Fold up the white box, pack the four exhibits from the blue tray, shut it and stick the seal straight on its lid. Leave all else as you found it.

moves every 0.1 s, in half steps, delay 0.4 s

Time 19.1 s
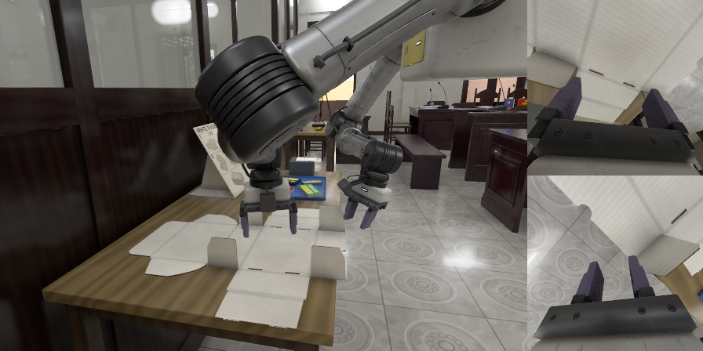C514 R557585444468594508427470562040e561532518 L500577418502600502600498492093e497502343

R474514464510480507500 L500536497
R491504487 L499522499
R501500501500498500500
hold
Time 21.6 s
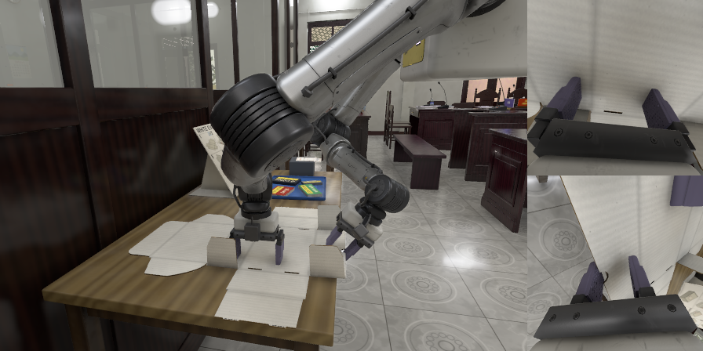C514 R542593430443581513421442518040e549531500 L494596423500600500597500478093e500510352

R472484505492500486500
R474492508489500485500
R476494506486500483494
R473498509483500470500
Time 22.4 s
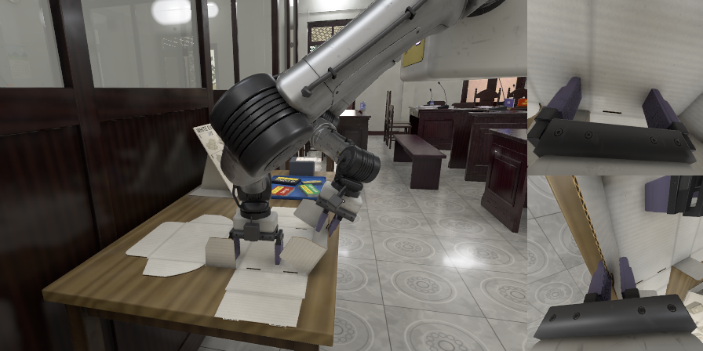C514 R533583432465594501409466523016e543522512 L494596423500600500598500478093e500510352

hold
R508506500
hold
hold
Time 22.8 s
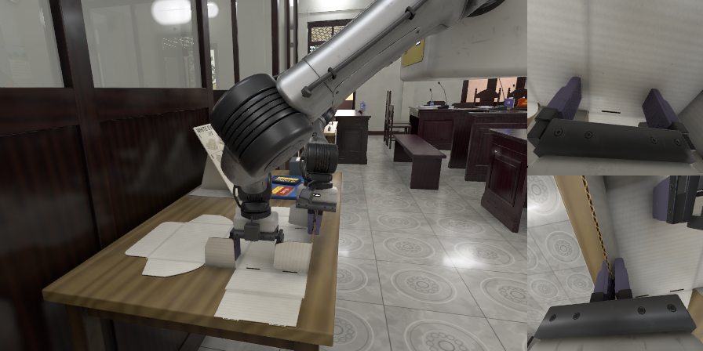C514 R528584433494599484402498522003e541517519 L494596423500600500597500478093e500510352

L486472502e486478500
L459438506
L428430502
R500506500497500497500 L415448489
R501506499497500497500 L425476466
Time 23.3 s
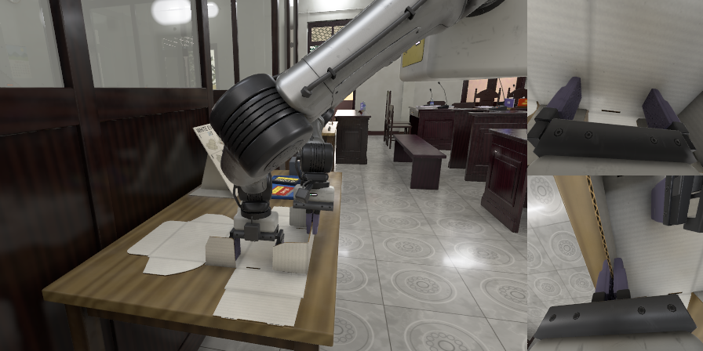C514 R528584433494599484402498522002e541517519 L494595423500600500597500478093e499508352

L445502450
R503506500 L474534461
L499552484
L509540497
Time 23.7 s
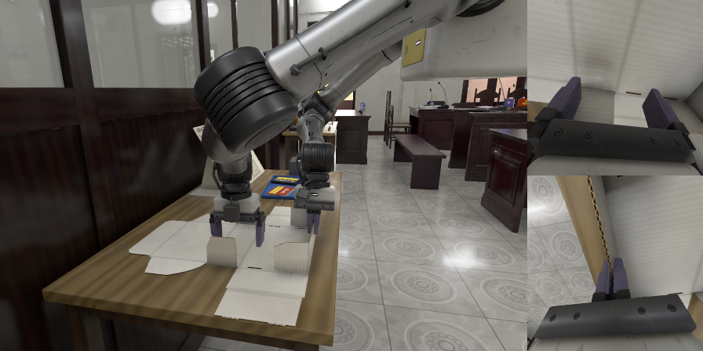C514 R529584433495599484402499522002e541517519 L479583422500600500597500478093e495500349

hold
hold
hold
hold
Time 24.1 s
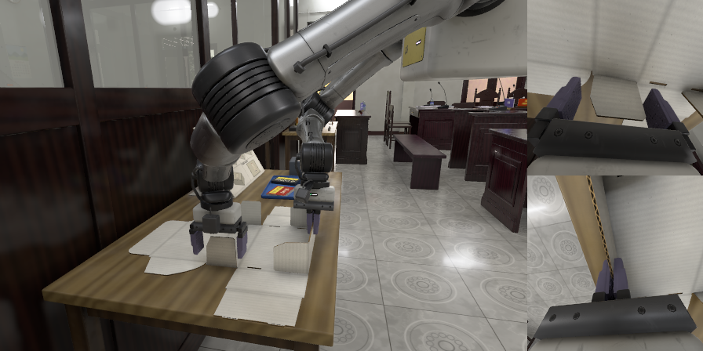C514 R529584433495599484402499522002e541517519 L474590415500600500597500478093e497503348

hold
hold
L503500500
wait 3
L518502499
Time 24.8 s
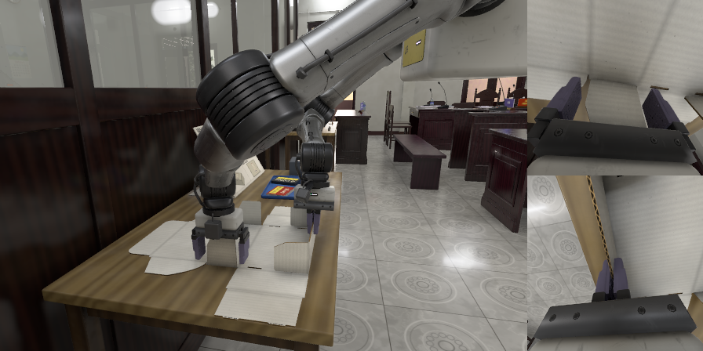C514 R529584434495599484402499522002e541516519 L475591415500600500598500478093e497503348

L534498495e500496486
L536486494
L528474495
L530470494
L536470494
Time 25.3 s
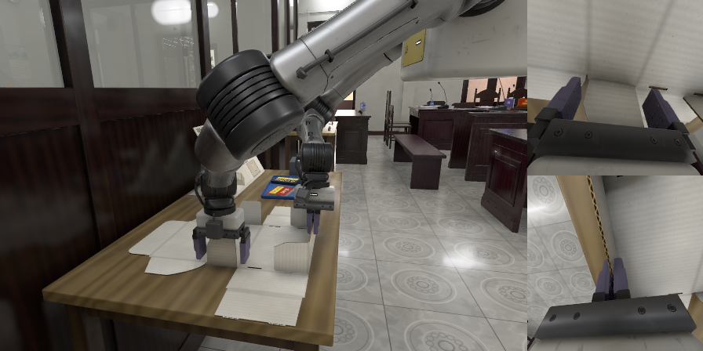C514 R529584434496599484402499522002e541517519 L477591415500600500598500478094e497503347

L544472492
L547474492
L551478490
L556484489
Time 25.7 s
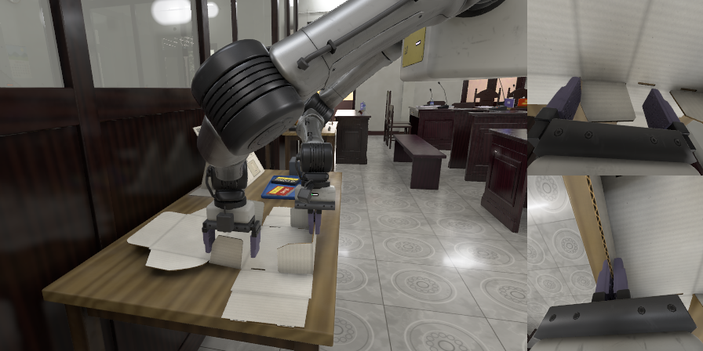C514 R530584433498599483402501519002e541516519 L482584414499600500597501478094e497500342

L556492489
L551498490499500496488
L546504490
L540510490500500494481e504504493
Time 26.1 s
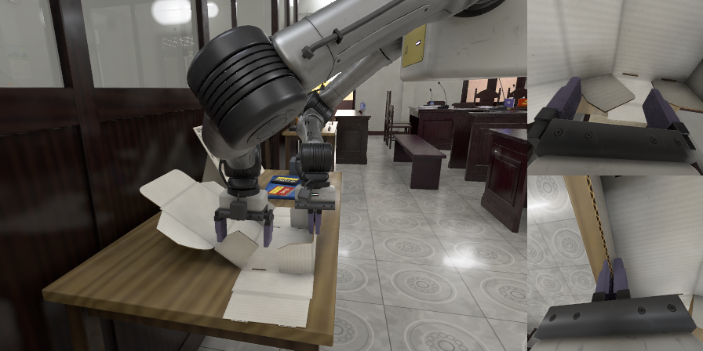C514 R530584433498599483402501519002e541516519 L491578413498600500598502478094e497499337

L530518491
L520522495
L514518498
hold
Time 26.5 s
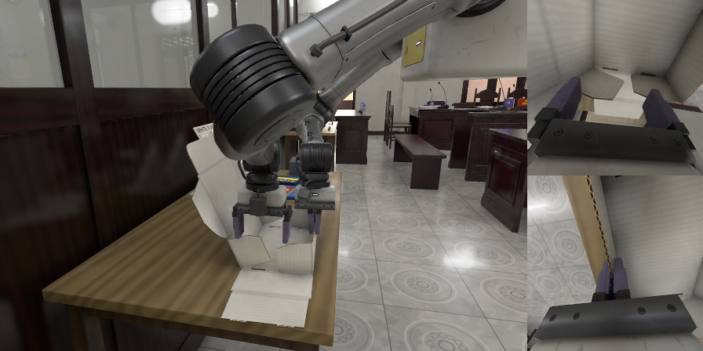C514 R530584433497599483402501519002e541516519 L500577411498600500597502478094e499499335

L507514499
hold
hold
hold
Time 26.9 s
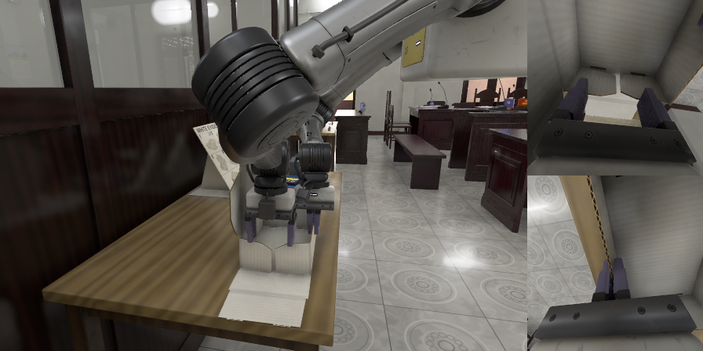C514 R529584433497599483402501520002e541516519 L503578410499600500597501478075e499500335

R503500500500500500500
hold
hold
hold
R503500500500500500517
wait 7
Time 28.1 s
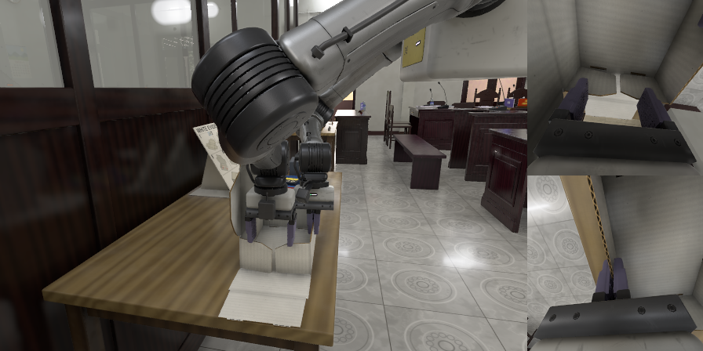C514 R529584433498599483402501520007e541516519 L503578410499600500597501478075e499500335

R503486509499504501500
R503446527500504503500
R501422551501508501480
R497436576501520499500
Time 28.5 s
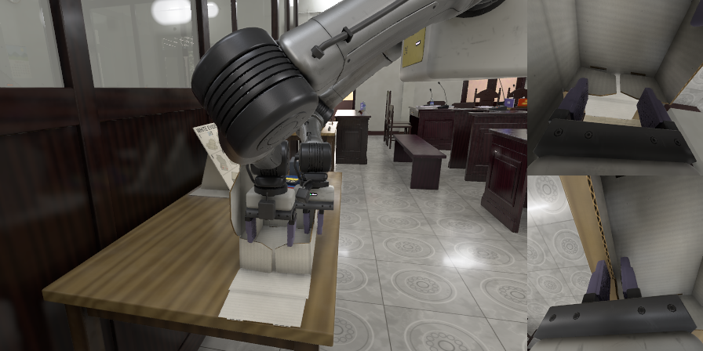C514 R529584433498599483402501520019e541516519 L503578410499600500597501478075e499500335

R497464590502532496500
R495484595503546494500
R494496593504556493500e550480565
R494502590504558493500e552480558
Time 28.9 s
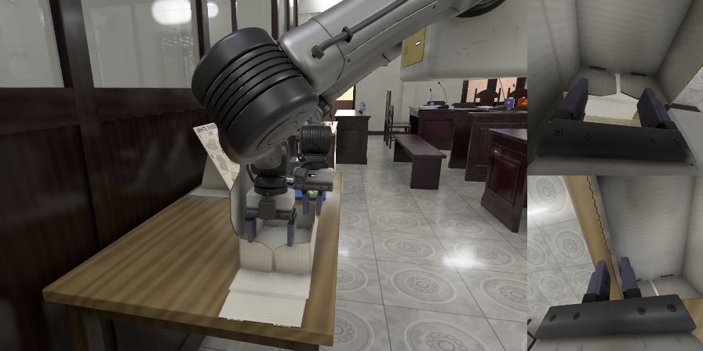C514 R528571443495599484404500528013e543510530 L503578410499600500597501478075e499500335

R494506590503558494500e555482553
R497510590503558494500
R497514590504558493500
R497520588504558493500
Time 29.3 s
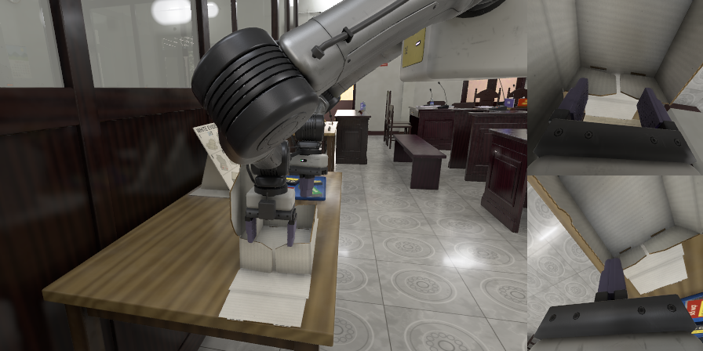C514 R527569463494599488422503563000e554505545 L503578410499600500597501478075e499500335

R499530583503558494500
R500538582503556494500
R502544578504556493500
R503550574504558493500
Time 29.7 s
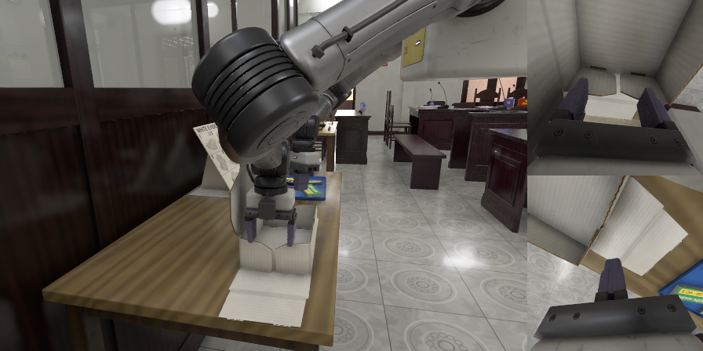C514 R526572483495600493457504590000e566502555 L503578410499600500597501478075e499500335

R505556572503556494500e527504508
R505560575503546494500e520502506
R505554567503534497500
R504530537501516499500
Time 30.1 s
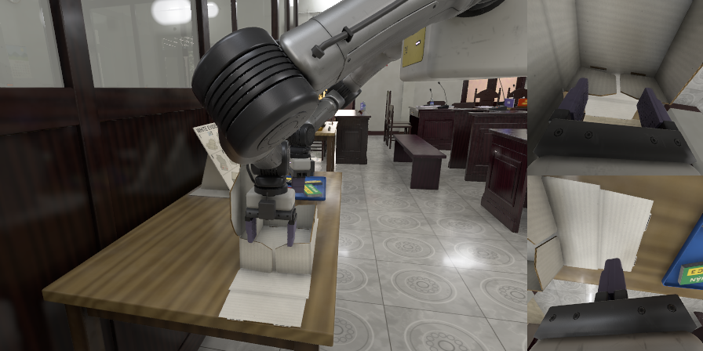C514 R525581500497600498500502600000e575502558 L503578410499600500597501478075e499500335

hold
hold
hold
hold
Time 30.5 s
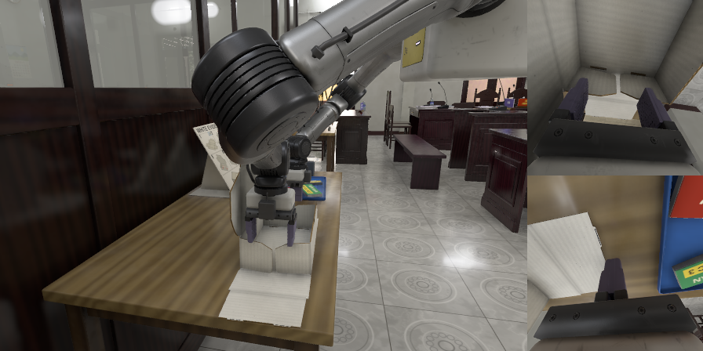C514 R526592513500600500525500597000e579503559 L503578410499600500598501478075e499500335

R504514499
R503528497
R503526494
R502516493
R502508487
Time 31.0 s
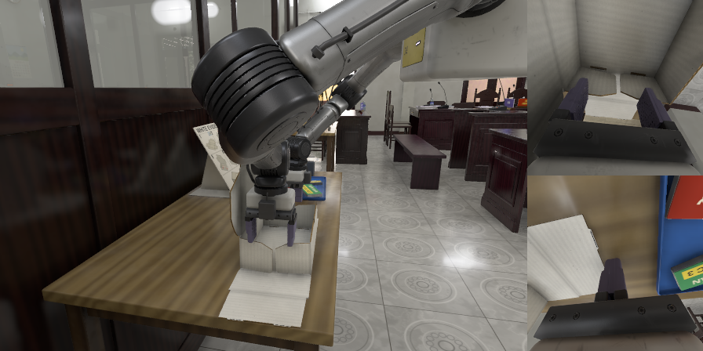C514 R526592513500600500525500597000e579503559 L503578410499600500598501478075e499500335

R501502483499500499500
R500496486490500493500
R500488492479500487500
R499480490471500486500
